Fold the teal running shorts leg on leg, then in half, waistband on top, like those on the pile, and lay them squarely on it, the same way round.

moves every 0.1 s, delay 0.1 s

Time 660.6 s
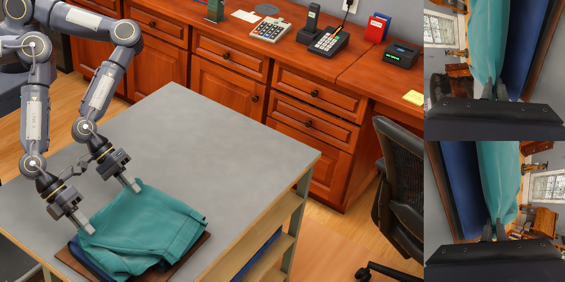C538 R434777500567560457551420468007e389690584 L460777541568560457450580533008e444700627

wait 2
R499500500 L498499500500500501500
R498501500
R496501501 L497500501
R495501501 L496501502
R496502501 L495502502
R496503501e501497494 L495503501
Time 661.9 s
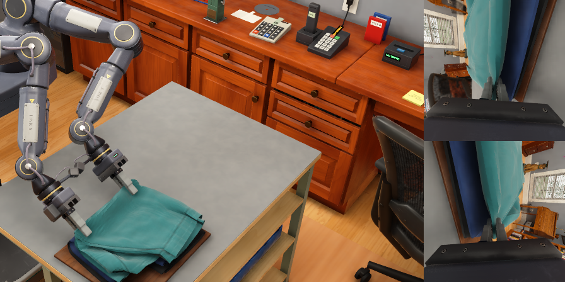C538 R432779500568560457550420468007e389690582 L457779541567560457449580532008e444701627

R498500501
hold
hold
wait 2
R498498500499500500509 L499499501500500500510
R498497500499500499519 L499498501500500500518
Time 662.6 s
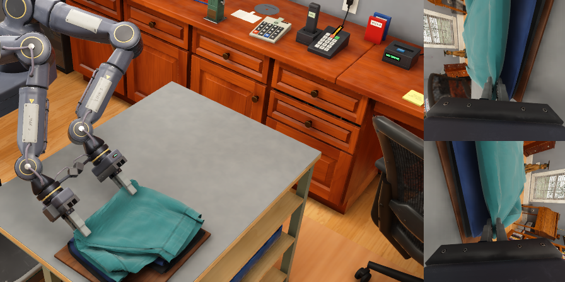C538 R431780500567561457551420467007e389690582 L457779541567560457449580532008e444702627

R498497501
hold
R498499501501500501500 L498498501
R498499501502500502500 L498499501501500502500
R494500503503500505500 L495500503503500505500
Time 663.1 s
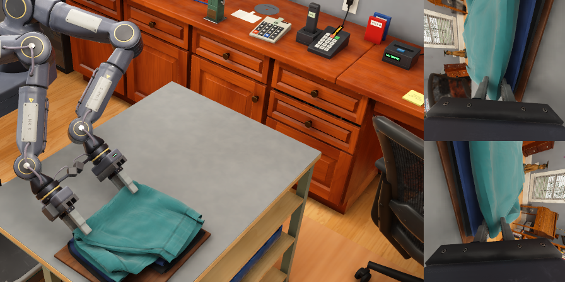C538 R431779501567561457551421467026e389688582 L457779542567561457449579533026e444701627

R491500506505500508500 L491500505505500507500
R488500508506500509500 L487500507506500508500e502493504
R487500507505500508500 L487500508506500508500
R486502508505500508500 L487502509505500508500
R486502509505500507500 L486502508505500508500
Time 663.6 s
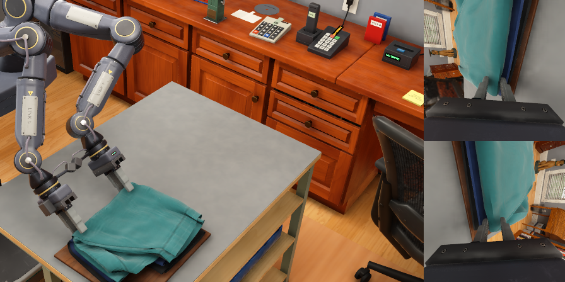C538 R426779504558573463561431461026e389677577 L452780545558573463439569539026e445697629

R486501509505500506500 L485501509504500507500
R485501509504500506500 L484500509504500505500
R485500510503500505500 L484500510503500504500
R484498510502500504505 L484499510503500504505
R484495510503500504500 L485495510502500504500
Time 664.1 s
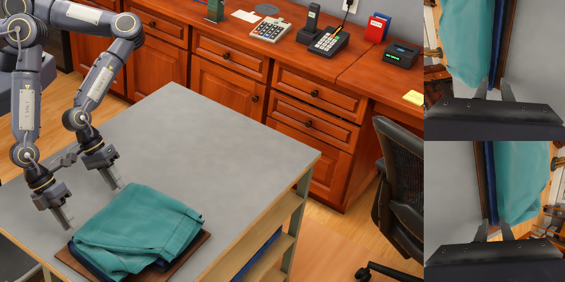C538 R419780508550580468568440457026e388671575 L445780549550580468433560543026e445695629

R485492510503500504510 L485491509502500504510e502494505
R486489508502500503500 L486489509503500504500e502495506
R487488508502500503508 L488488508503500503507e501493503
R489485507502500504500 L489485507502500503500
R489484506503500504508 L489484506502500504508
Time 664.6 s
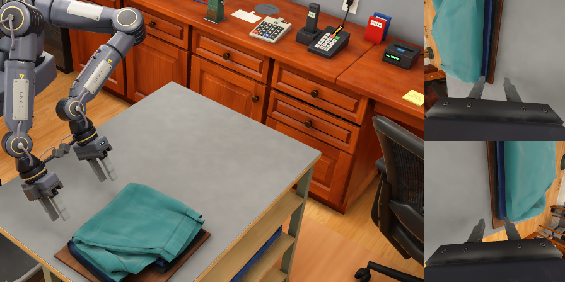C538 R412776513545585471571447455044e385662574 L438776554544585471429553546043e446691631

R490482506503500503500e488474492 L490482506503500504500
R490482505503500503507 L491482506503500503508
R491482505502500504500 L491482505502500503500
R492483505502500504507 L491483505502500504507
R492483506503500504500 L492483505503500504500
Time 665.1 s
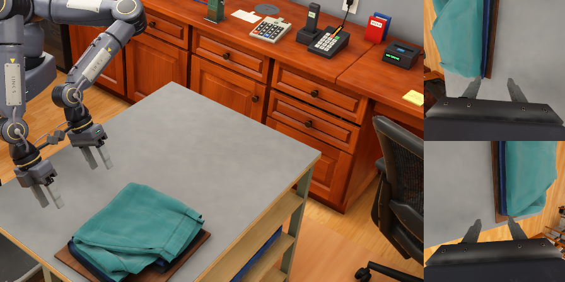C538 R406766516538589475575455452066e377645568 L432767557538589475425546548066e446682634

R491484505503500504506 L492484505503500503506
R492484504502500503500 L492483504502500503500
R492486505502500503507 L492484504502500504507e500492505
R493487505502500503500 L494485504502500503500e500494504
R494486503502500503506 L494486504502500503505
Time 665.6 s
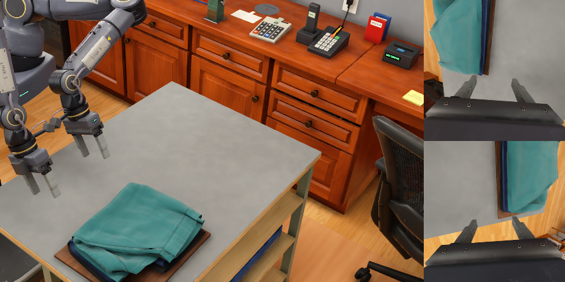C538 R403758518532592479578462450079e364631554 L429758559532592479422538550079e446677636

R494485502502501503500 L494486503502500503500
R494484501502500502505 L494486502502500503506
R494487505502499503500 L495486503502500503500
R496487505502500503500 L496487504502500502500
R497491503 L497492503
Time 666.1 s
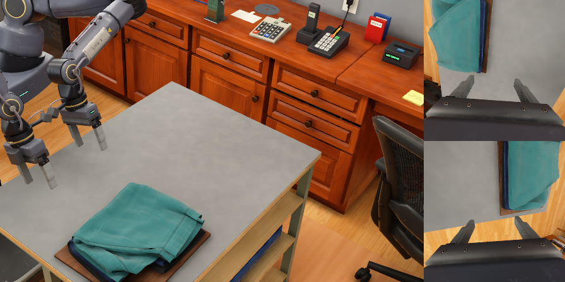C538 R400751520527595482580467449090e345627531 L426751561527595482420532551090e446672637

L498496501500500501500
hold
hold
hold
hold
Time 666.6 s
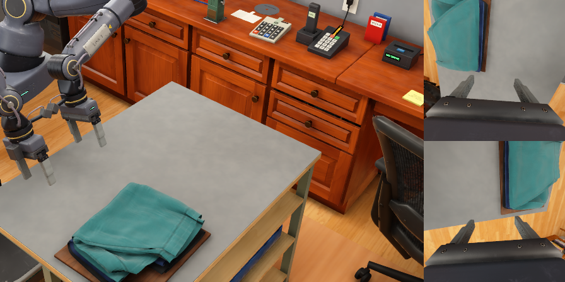C538 R400750520526595483580469449090e344626530 L426750561526595483420531551090e446671637

hold
hold
hold
hold
hold
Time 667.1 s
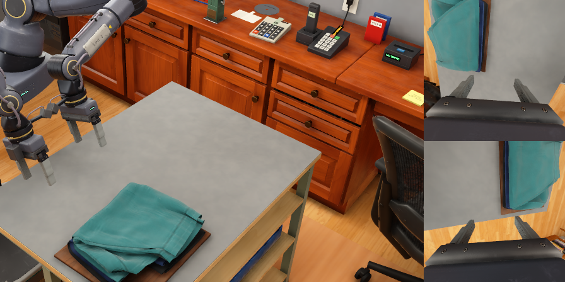C538 R400750520526595483580469449090e344626530 L426750561526595483420531551090e446671637

hold
hold
hold
hold
hold
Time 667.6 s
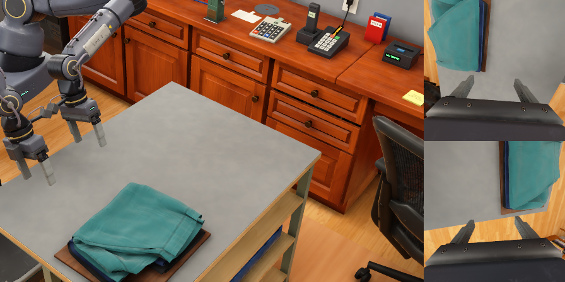C538 R400750520526595483580469449090e344626530 L426750561526595483420531551090e446671637

done
